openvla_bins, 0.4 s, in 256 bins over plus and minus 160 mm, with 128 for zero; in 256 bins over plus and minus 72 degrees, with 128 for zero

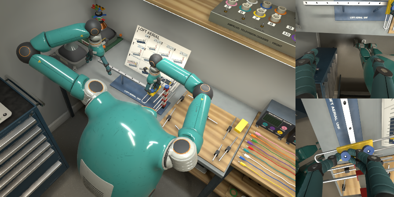R 25 -49 1363, -7 62 78, 72 -51 47, 14, tips 0 -16 145, 12 15 146, -12 16 146. L -256 -171 1202, -6 62 78, 80 50 -33, 126, tips 0 75 145, 12 -74 147, -12 -74 147. Base. Camera 1186, 6 -62 -78

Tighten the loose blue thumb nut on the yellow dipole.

127 127 129 123 180 194 0 128 128 128 128 128 128 128 128 128 128 128 128 128 128 128 255 128 128 128 128 128 128 128 128 128 128 128 128
